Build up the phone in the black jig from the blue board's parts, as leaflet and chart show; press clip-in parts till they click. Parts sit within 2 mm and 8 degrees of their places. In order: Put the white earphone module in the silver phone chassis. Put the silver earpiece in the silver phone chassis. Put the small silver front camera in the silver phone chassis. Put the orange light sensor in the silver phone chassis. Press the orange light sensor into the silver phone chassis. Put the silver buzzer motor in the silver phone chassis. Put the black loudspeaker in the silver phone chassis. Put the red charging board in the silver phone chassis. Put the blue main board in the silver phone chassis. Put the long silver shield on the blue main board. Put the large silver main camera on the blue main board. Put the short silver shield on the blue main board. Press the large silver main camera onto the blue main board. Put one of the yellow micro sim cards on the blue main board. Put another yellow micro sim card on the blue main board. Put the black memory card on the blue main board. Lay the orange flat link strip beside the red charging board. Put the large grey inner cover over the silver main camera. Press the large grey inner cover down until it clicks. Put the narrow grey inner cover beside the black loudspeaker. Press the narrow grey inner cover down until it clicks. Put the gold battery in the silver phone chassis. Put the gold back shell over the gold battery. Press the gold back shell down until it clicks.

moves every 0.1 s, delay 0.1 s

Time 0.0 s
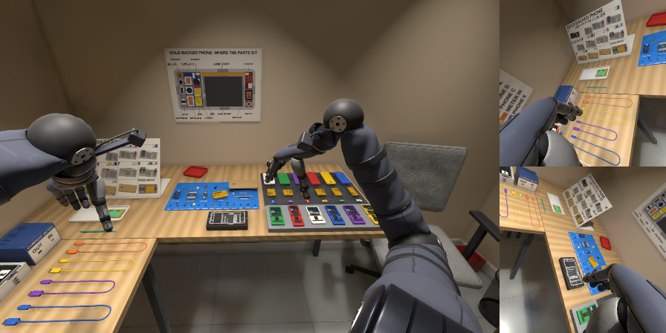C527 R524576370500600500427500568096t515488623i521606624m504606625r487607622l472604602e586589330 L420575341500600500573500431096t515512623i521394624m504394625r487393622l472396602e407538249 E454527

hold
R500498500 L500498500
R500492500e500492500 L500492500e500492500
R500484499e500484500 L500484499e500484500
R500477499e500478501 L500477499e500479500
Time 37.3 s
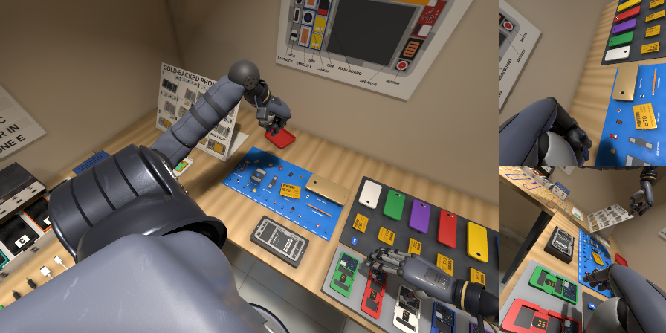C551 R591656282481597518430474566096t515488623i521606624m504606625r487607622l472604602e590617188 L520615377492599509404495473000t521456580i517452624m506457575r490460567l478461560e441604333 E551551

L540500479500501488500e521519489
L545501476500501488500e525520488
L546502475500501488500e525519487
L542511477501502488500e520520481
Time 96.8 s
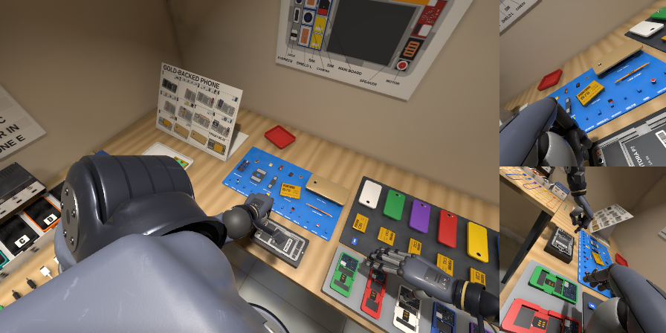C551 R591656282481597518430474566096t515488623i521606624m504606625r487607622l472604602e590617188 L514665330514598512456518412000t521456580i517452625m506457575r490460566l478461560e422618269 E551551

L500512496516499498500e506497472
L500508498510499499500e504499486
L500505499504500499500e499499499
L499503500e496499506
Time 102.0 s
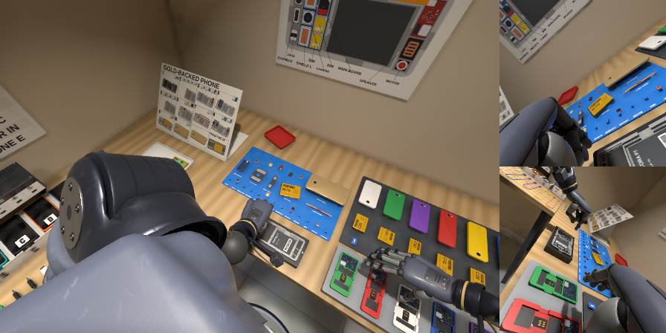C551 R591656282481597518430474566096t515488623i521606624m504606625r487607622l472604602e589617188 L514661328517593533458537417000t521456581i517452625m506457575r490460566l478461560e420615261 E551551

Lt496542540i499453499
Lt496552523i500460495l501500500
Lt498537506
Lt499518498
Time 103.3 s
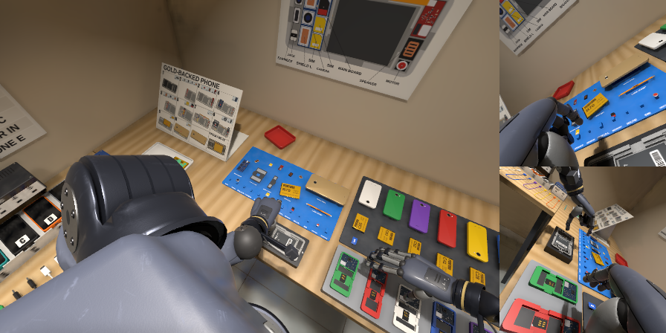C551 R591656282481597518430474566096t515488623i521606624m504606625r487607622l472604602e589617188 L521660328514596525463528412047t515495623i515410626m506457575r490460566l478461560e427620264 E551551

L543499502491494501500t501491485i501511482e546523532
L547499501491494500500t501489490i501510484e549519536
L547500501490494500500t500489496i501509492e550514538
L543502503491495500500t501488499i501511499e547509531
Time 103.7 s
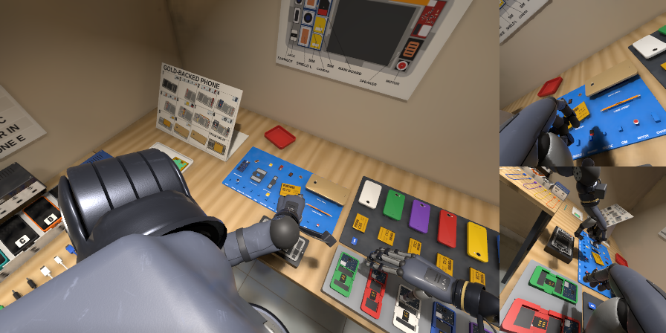C551 R591656282481597518430474566096t515488623i521606624m504606625r487607622l472604602e589617188 L539661328512598513471516406026t517481607i516423608m506457575r490460566l478461560e445630278 E551551

L538505502491495500500t501490500i501512500e542505525
L530510501492495499500t501494500i501511500e531501522
L521514501494496499500i501505500e520498519
L511516501496498500500t500498500e509499510
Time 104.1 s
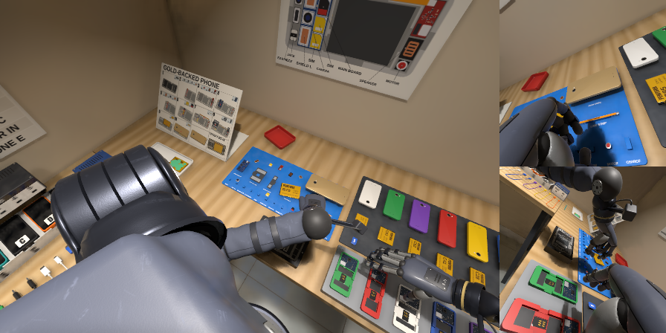C551 R591656282481597518430474566096t515488623i521606624m504606625r487607622l472604602e589617188 L554664329512599501479504402008t518470606i518436608m506457575r490460566l478461560e463632290 E551551

L504514501t500503499i501504498m500500499r500500499l500499499e503500502
L500508501t500502500i500502500m500499500r500499500e499500499
L500503500t500500499i500502499m500499500e498500500
Lt501492497i501506497m500500498r500500498l501500499
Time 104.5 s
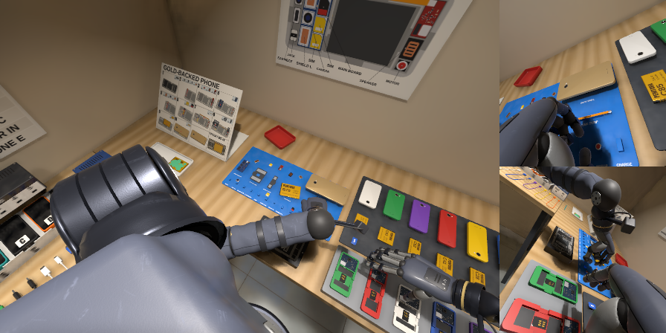C551 R591656282481597518430474566096t515488623i521606624m504606625r487607622l472604602e589617188 L556669329512599499480502402008t518471606i518439607m506456574r490460566l478461559e465632293 E551551

L500500500t500498500i500501500m500501500r500501500l501500500
Lt501495499i501505499m500500499r500500499l501500499
Lt499501502i499496502m500500501r500500501l500500501
hold
Lm500500501
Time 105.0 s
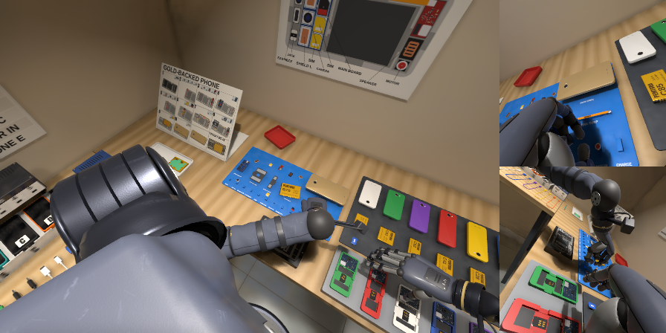C551 R591656282481597518430474566096t515488623i521606624m504606625r487607622l472604602e589617188 L556669329512599499480502402001t518465605i519443606m506456573r490460565l479461559e465632293 E551551

hold
hold
L503509499
L506518498e503499504
L505520498e501498511
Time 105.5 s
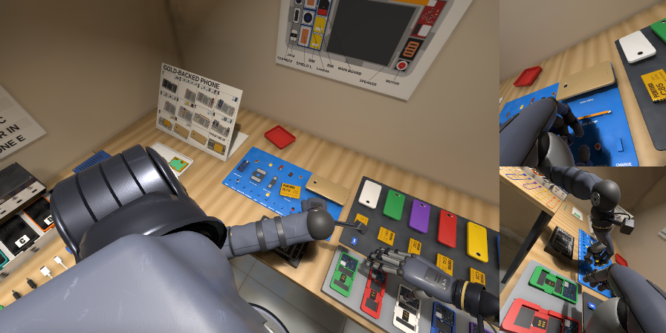C551 R591656282481597518430474566096t515488623i521606624m504606625r487607622l472604602e589617188 L557670329512599499480502402004t517467606i518439607m506456574r490460566l479461559e466632293 E551551

L502516500e499498509
L501510500e499499503
L500505500
hold
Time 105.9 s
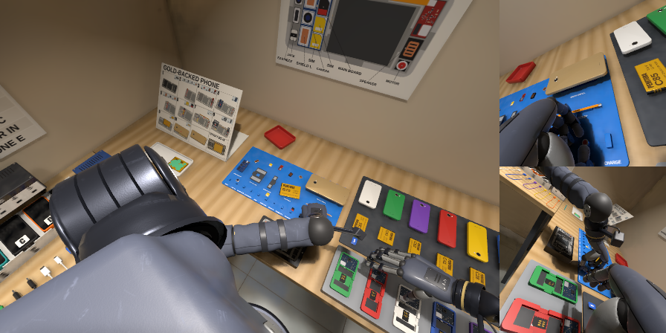C551 R591656282481597518430474566096t515488623i521606624m504606625r487607622l472604602e589617188 L558677329512599499480502402004t517467606i518439607m506456574r490460566l479461559e466631295 E551551

hold
Lt500496500i500504500
Lt500495500
Li500505500
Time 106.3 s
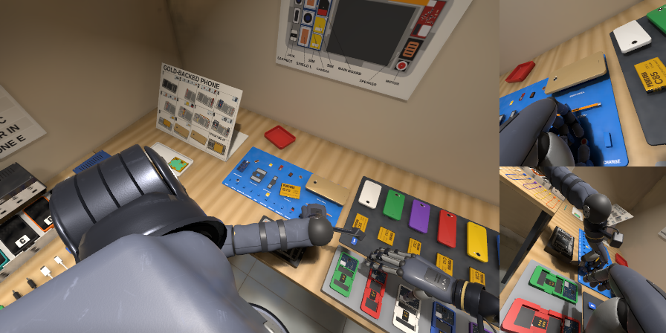C551 R591656282481597518430474566096t515488623i521606624m504606625r487607622l472604602e589617188 L558678329512599499480502402003t517466606i518439608m506456574r490460566l479461559e466631296 E551551

Li500505500
Lt500503500i500501500
Lt500502499i500501499m500500498r500500498l500500499
Lt501500499i501502499m500500497r500500497l500500498
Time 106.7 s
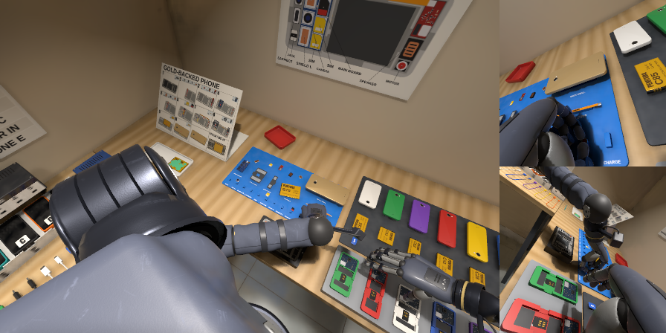C551 R591656282481597518430474566096t515488623i521606624m504606625r487607622l472604602e589617188 L558678329512599499480502402000t517463607i518443608m506457574r490460566l479461559e466631296 E551551

L500499500m500500497l500500497
L500496500m500500498r500499498
L500492500t500498499m500500498r500499498
L500490500
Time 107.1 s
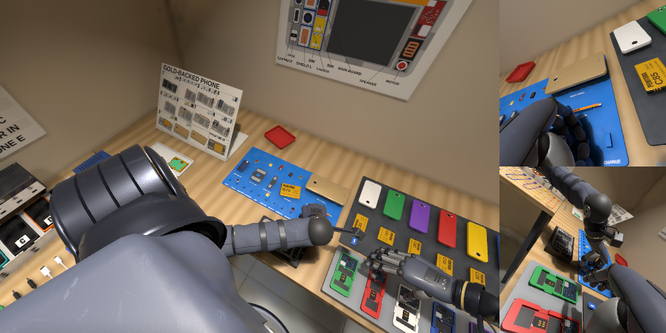C551 R591656282481597518430474566096t515488623i521606624m504606625r487607622l472604602e589617188 L558677329512599499479502402000t518464606i519444608m506456571r490460563l478461557e466631296 E551551

L500493500i500502499
hold
hold
hold
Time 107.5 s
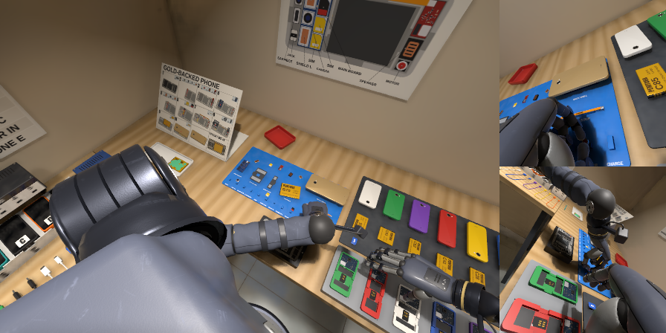C551 R591656282481597518430474566096t515488623i521606624m504606625r487607622l472604602e589617188 L558674329512599499480502402000t518464606i519444608m506456569r490459562l478461556e466631296 E551551

L500493499l501499499
L498486498
L492481492501500500500
L485481484
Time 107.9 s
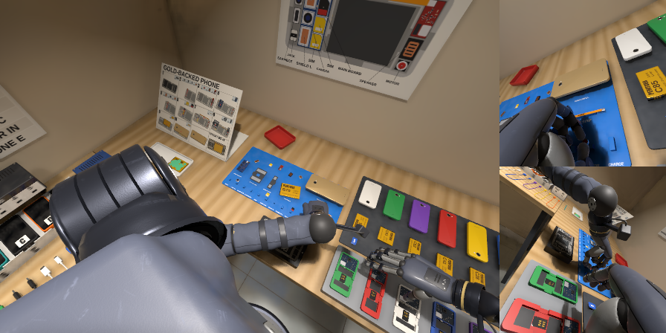C551 R591656282481597518430474566096t515488623i521606624m504606625r487607622l472604602e589617188 L558672328512599499479502402000t518464606i519444608m506456569r490459561l479460556e466631296 E551551

L477486475502500500500e479500490
L470493468503500501500e472500486
L467498465e470498483
L468501466502499501500e470497482
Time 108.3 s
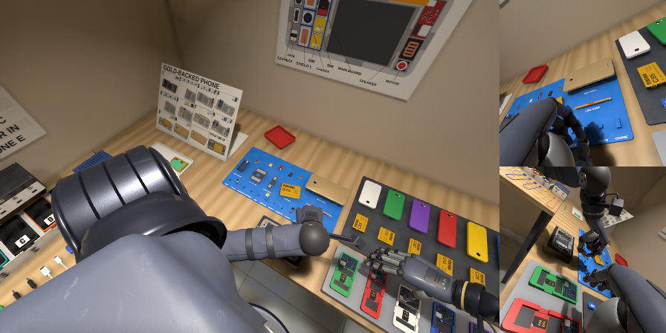C551 R591656282481597518430474566096t515488623i521606624m504606625r487607622l472604602e589617188 L549665319512599502480505402000t518464606i519444608m506456569r490459561l479460555e457631291 E551551

L472504470503500501500e474496484
L477508474502500501500e478495486
L483513481501500501500
L489516488501500501500
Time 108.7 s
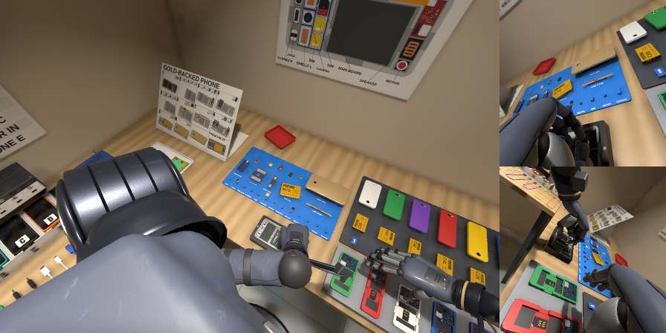C551 R591656282481597518430474566096t515488623i521606624m504606625r487607622l472604602e590617188 L537667306511599506480508402000t518464606i519444608m506456569r490459561l479460555e446630285 E551551

L495515494
L499511498
L500506500
hold
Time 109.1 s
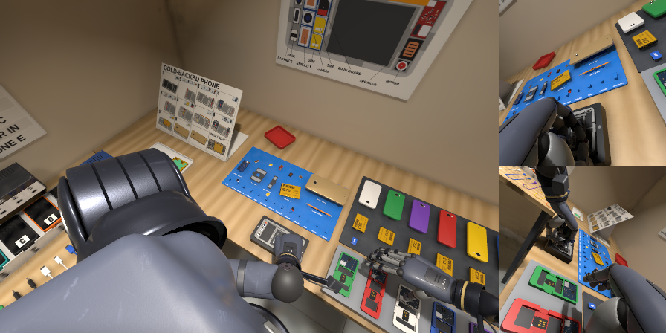C551 R591656282481597518430474566096t515488623i521606624m504606625r487607622l472604602e589617188 L534673302510599507480509402000t518464606i519444608m506456569r490459561l479460555e443629282 E551551

hold
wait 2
L499500499
hold
hold
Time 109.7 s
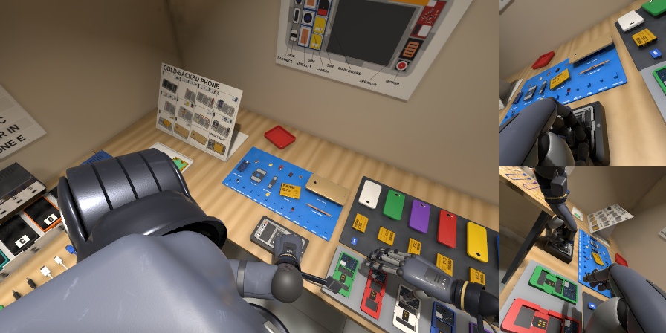C551 R591656282481597518430474566096t515488623i521606624m504606625r487607622l472604602e589617188 L533673302510599506480508402000t518464606i519444608m506456569r490459561l479460555e443629282 E551551

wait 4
L500501500
hold
hold
hold
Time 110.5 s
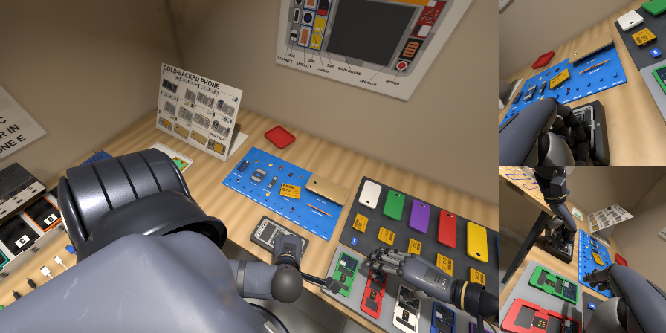C551 R591656282481597518430474566096t515488623i521606624m504606625r487607622l472604602e589617188 L533674302510599506480508402000t518464606i519444608m506456569r490459561l479460555e442629282 E551551

hold
hold
hold
hold
L500499500
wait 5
Lt500499500i500501499
Lt500501500i500501500
Lt500502500i500498500
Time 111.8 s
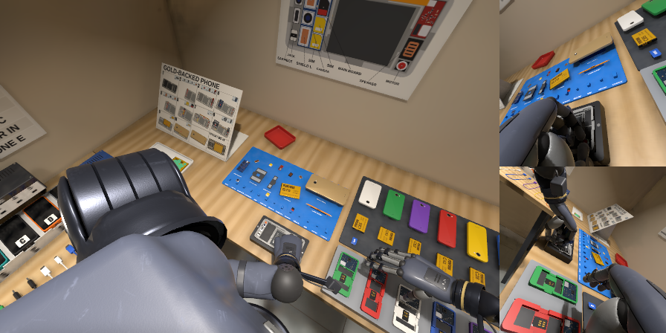C551 R591656282481597518430474566096t515488623i521606624m504606625r487607622l472604602e589617188 L534673302510599506480508402000t517464606i519444608m506456569r490459561l479460555e442629282 E551551

Lt500503500i500497500
Lt500502500i499495500m500500501r500500501l500500501
Lm500500503r500500502l500500502
L500499500m500500504r500501503
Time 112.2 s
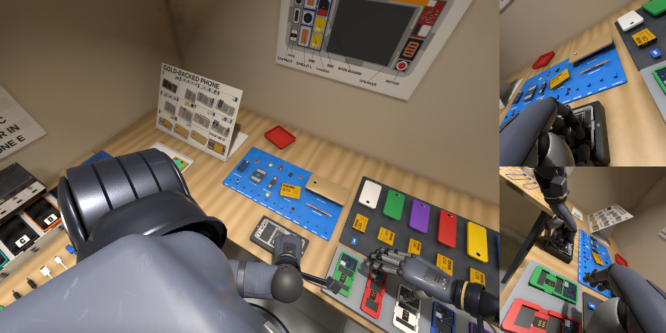C551 R591656282481597518430474566096t515488623i521606624m504606625r487607622l472604602e589617188 L534673302510599506480508402002t517467606i519441608m506456569r490459562l479460556e442629282 E551551

L500498500m500500502r500501503l500500502
L500495500m500500502r500500502
L500492500r500500502
L500492499r500500501l500501501
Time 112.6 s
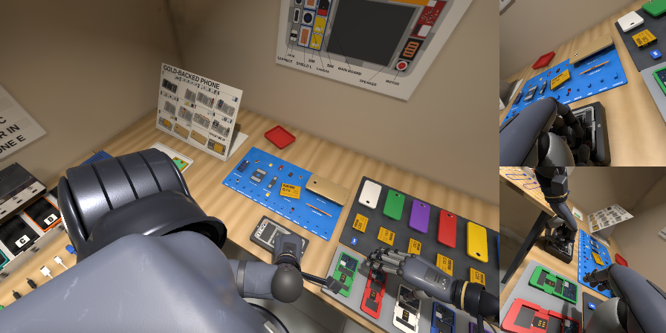C551 R591656282481597518430474566096t515488623i521606624m504606625r487607622l472604602e589617188 L534672302510599506480508402004t517467606i518439608m507457573r490460565l478460558e443629282 E551551

hold
hold
hold
L500494503t500505501i499495500
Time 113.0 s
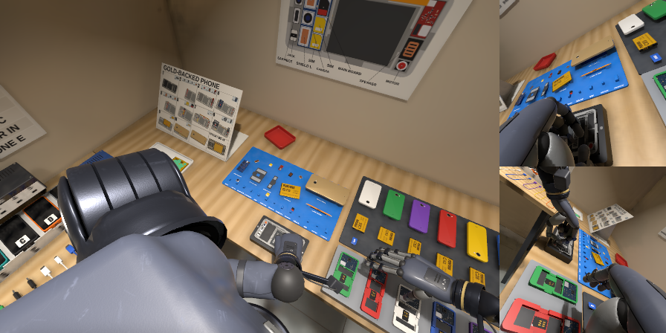C551 R591656282481597518430474566096t515488623i521606624m504606625r487607622l472604602e589617188 L534670302510599506480508402004t517467606i518439608m507457574r490460566l478461559e443629282 E551551

L501488508500501500500
L502487519500504500500e499498519
L502490530499506499500i500499500e496496528
L503494542499506499500e495493534
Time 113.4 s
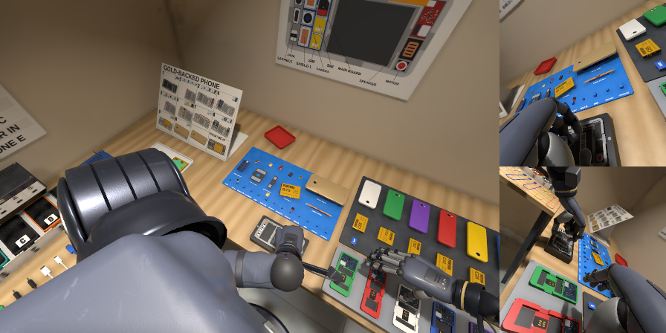C551 R591656282481597518430474566096t515488623i521606624m504606625r487607622l472604602e589617188 L534666308510599506476508403011t517471607i517434608m507457574r490460566l478461559e442628286 E551551

L503497549499506500500
L504499553499507500500
L504500554498507500500
L504500554498507499500
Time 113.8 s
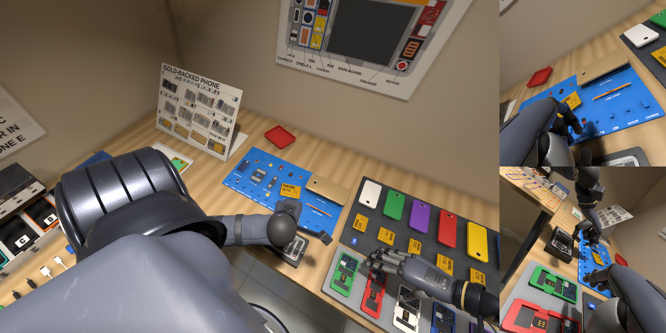C551 R591656282481597518430474566096t515488623i521606624m504606625r487607622l472604602e589617188 L535665328511599503467506406011t517472607i517434608m507457574r490460566l478461559e441625300 E551551

L504499554499506499500
L504499554499506500500e501482535
L504499554499507500500e502481535
L504499555499507499500e504482531
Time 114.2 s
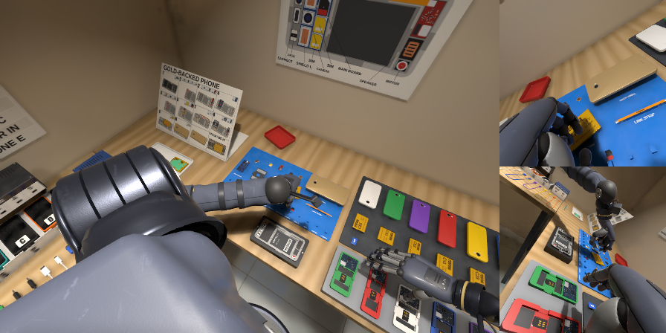C551 R591656282481597518430474566096t515488623i521606624m504606625r487607622l472604602e589617188 L537665351511599499458504409011t517472607i517434608m507457574r490460566l478461559e441618315 E551551

L504500553499506499500e506483527
L503500549499506500500
L503501544499507500500
L503504537499507500500
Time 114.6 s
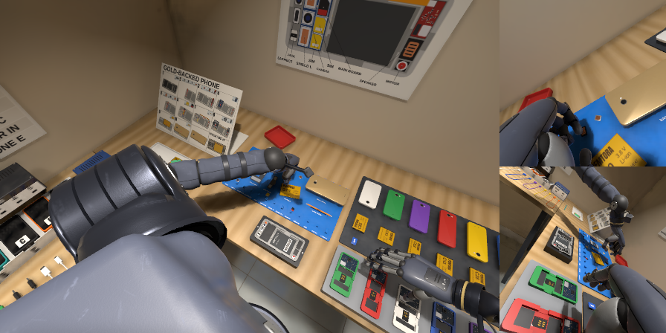C551 R591656282481597518430474567096t515488623i521606624m504606625r487607622l472604602e589617188 L539665373511599496449502414011t517472607i517434608m507457574r490460566l478461559e443611328 E551551

L502507531499506500500
L501511520
L500512510
L500509502500501500500
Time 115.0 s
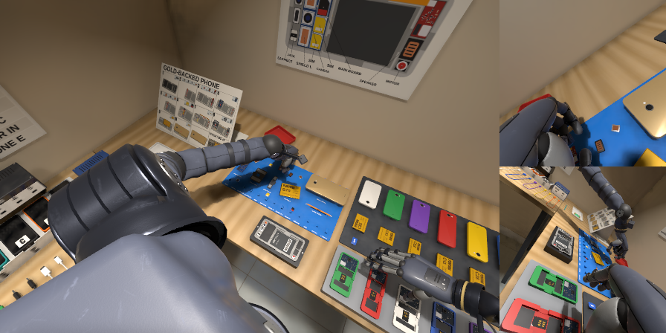C551 R591656282481597518430474567096t515488623i521606624m504606625r487607622l472604602e589617188 L539669384511599494443501418011t517472607i517434608m507457574r490460566l478461559e448607333 E551551

hold
hold
hold
L503510498
L506519496
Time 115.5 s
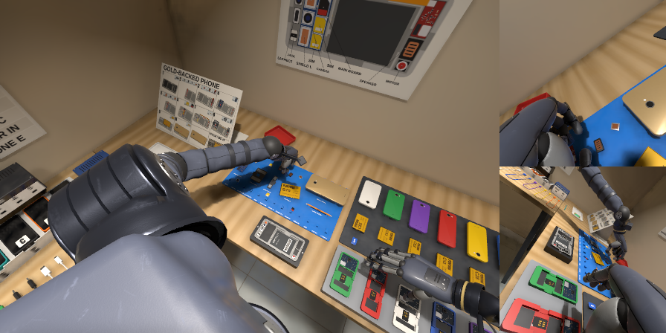C551 R591656282481597518430474566096t515488623i521606624m504606625r487607622l472604602e589617188 L540671385511599494442501418011t517472607i517434608m507457574r490460566l478461559e449608333 E551551

L506520496
L503516498501500499500
L500511499
L499506500
